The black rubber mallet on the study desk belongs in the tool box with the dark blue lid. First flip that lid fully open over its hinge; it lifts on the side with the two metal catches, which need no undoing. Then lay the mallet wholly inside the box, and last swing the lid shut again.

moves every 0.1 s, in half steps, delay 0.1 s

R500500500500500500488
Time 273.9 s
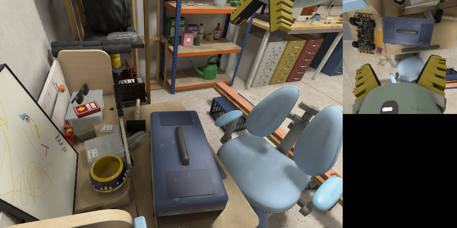C539 R544522354478596486465505593087e542478398

R502526490495512495500
R504566474486528486500
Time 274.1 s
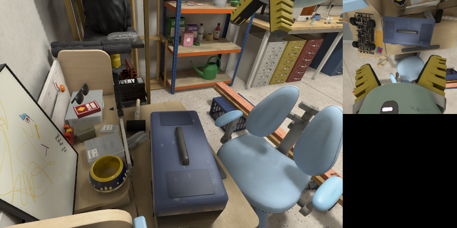C539 R544522353478596486465506594087e542478398

R508588467481540483500
R508584467476548484500
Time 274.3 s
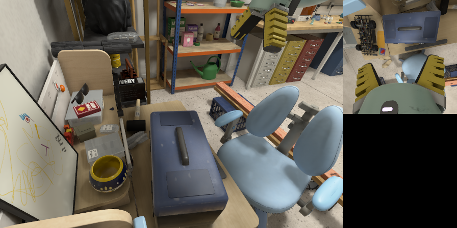C539 R545531350482597484478512597081e542482398

R507564473478546488500e508550501
R505544483479538492500e519558509
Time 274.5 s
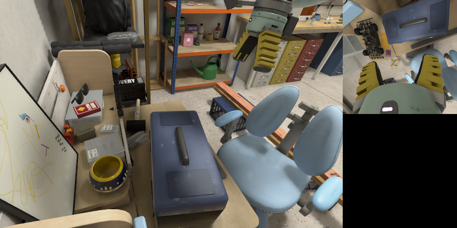C539 R545540347483596480497520598076e542488397

R504532487480534497500e528558513
R504528490482534499500e536554512
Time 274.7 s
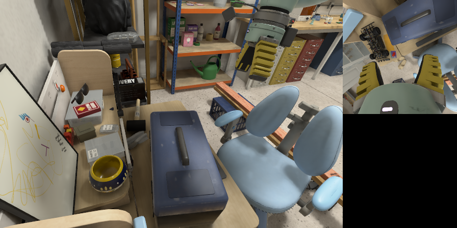C539 R546543345482595475510527596076e544494398

R504524490478538500500e546554516
R505522493476542500500e560556518
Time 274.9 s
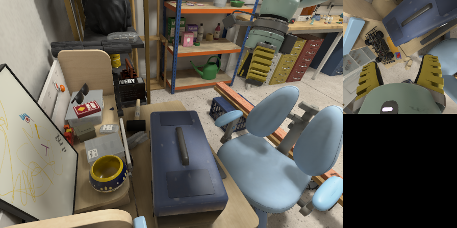C539 R546546344479593471523534591076e547500399

R505524495473544502500e568558518
R501526494473546506500
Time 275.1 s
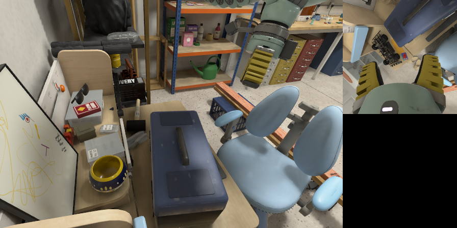C539 R547549343474590466537542583076e553505401

R505528497468544509500
R506526501463542514500
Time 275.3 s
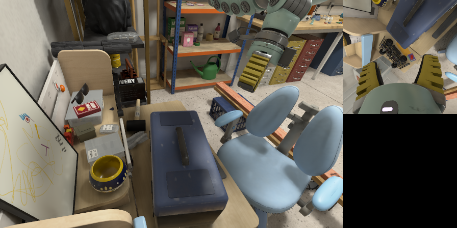C539 R547552343466586462550550571076e560511403

R509528520466540519500
R509528532468540523500
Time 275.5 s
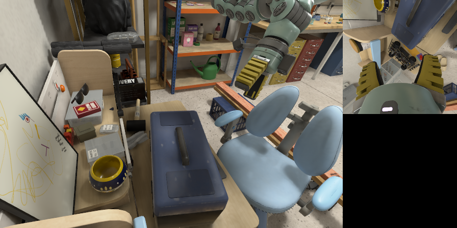C539 R548555344456579457557562555076e566517406

R509528542469542525500
R510526548471542528500
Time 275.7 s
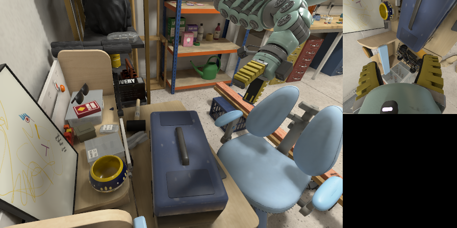C539 R548558348443570456558572538076e573523410

R510526550471540528500
R510524546473536526500
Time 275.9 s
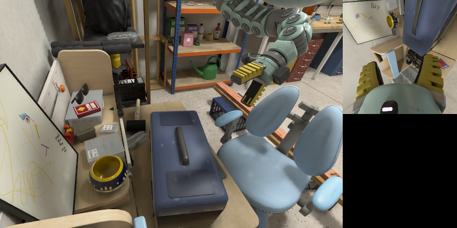C539 R549561353430559460555581522076e578529414

R506514527483522515500
R501504508
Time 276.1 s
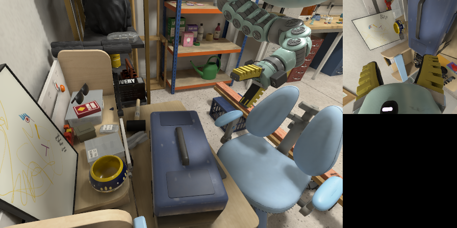C539 R550563358421548463549587508076e581533416

hold
hold
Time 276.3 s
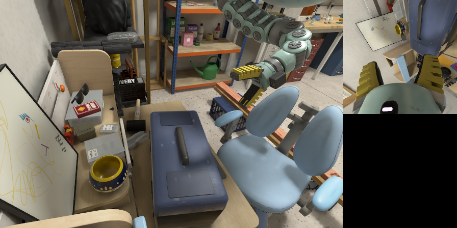C539 R550563358420547464549587506076e582534417

hold
R500506500e502510500
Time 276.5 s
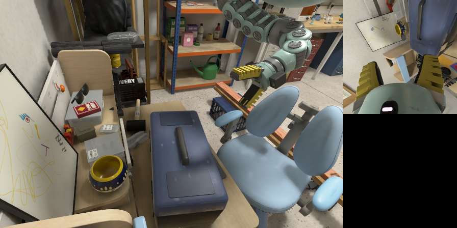C539 R550563358420548464549587506076e582534416

R500516500e500518502
R502526500e500526500
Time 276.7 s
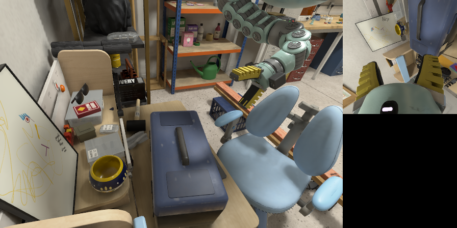C539 R550564358420548464549587506076e582535416

R500536500e500536500
R500542500e500546500
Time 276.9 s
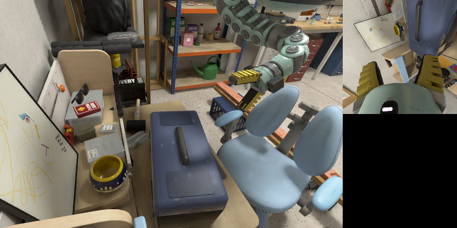C539 R550568358420548464549587506076e582537416

R500550500e500548498
R500556500e498548498
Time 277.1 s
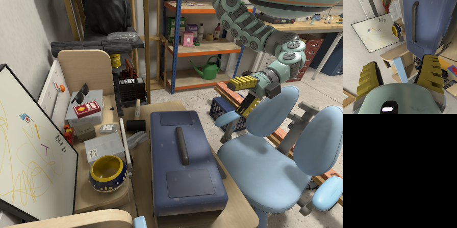C539 R550573358420548464549587506076e582542416

R502550500e498544500
R500546500e500544500
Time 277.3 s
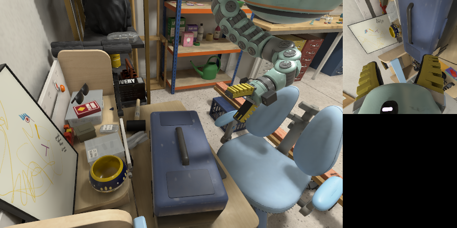C539 R550579358420548464549587506076e582547416

R500538500e500538500
R500532500e500534500
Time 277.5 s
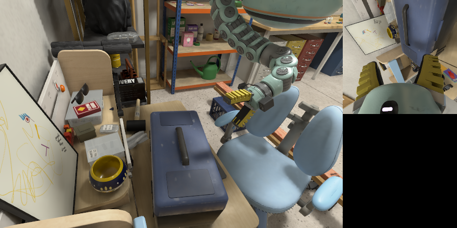C539 R550584359420548464549587506076e582552416

R500538500e500540500
R500544500e500546500
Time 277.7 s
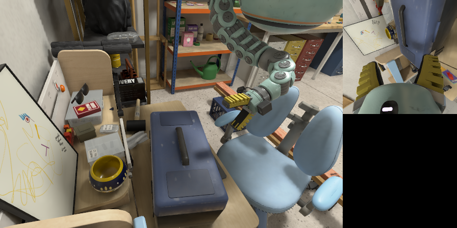C539 R550587359420548464549587506076e582556416

R500544500e500546500
R500546500e500546498
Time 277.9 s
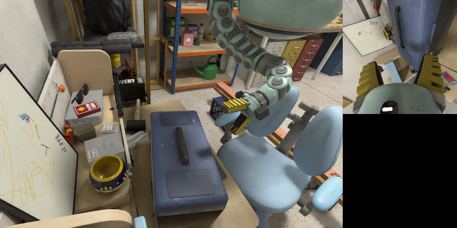C539 R550592359420548464549587506076e582561416

R500546500e500546498
R500544500e500546500
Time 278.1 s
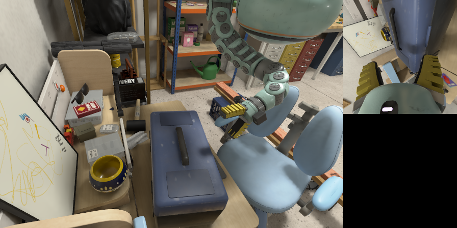C539 R550598359420548464549587506076e582566416

R500544500e500546500
R500546500e500546500
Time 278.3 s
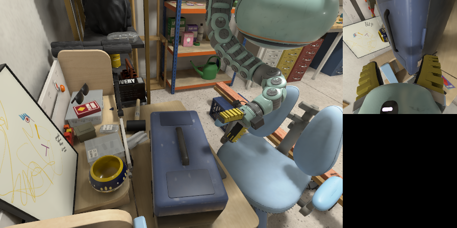C539 R550602359420548464549587506076e582571416

R500548500e500546498
R500544500e500544500
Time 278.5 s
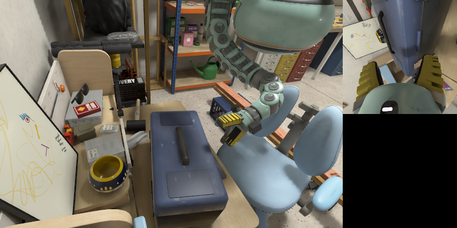C539 R550607359420548464549587506076e582576416

R500542500e500542500
R500540500e500542500
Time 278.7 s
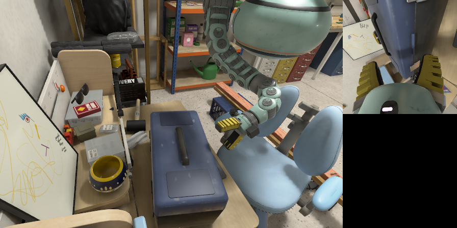C539 R550612358420548464549587506076e582581416

R500536500e502542500
R500528500e504538501
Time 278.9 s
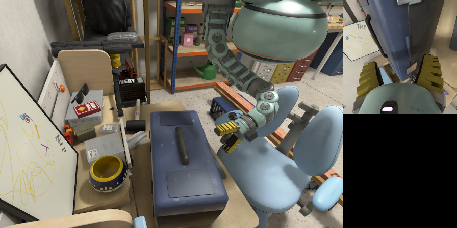C539 R550616359420548464549587506076e582585416

R500518500e502522498
Re500508500
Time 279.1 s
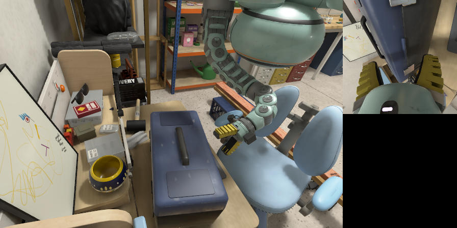C539 R550619358420548464549587506076e582589417

hold
hold
